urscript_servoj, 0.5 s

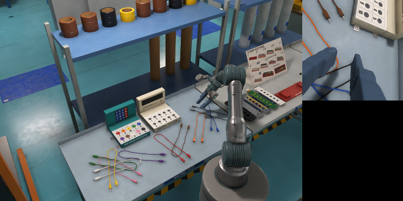R joints 40 48 83 40 64 32, 591 -280 104, 27 52 -81, 96 -14 24, 32. Torso joints 204. Base. Camera -483 817 1347, 65 -42 -63, -57 -82 -3
servoj([0.6927, 0.8341, 1.4518, 0.6952, 1.1114, 0.5511])
rq_move(165)
set_torso([0.204])
set_base([0.000, 0.000, 0.0000])

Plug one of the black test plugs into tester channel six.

servoj([0.7803, 0.8491, 1.6882, 1.2595, 0.9973, 0.4480])
set_base([0.000, 0.000, -0.0001])
